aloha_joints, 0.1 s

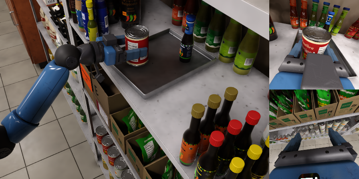R joints 10 -40 131 16 -44 163, 361 -223 1017, 75 6 -65, 3 -100 -6, 94. L joints 10 9 122 15 -50 -11, 652 268 1291, 99 -3 -13, -3 -100 0, 74. Torso joints 830. Camera 309 -354 1775, 34 64 -69, 88 -48 -1
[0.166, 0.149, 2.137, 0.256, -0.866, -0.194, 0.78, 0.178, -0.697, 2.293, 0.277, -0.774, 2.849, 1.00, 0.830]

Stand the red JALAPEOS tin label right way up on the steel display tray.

[0.165, 0.145, 2.138, 0.257, -0.863, -0.194, 0.68, 0.180, -0.699, 2.294, 0.280, -0.773, 2.845, 1.00, 0.830]
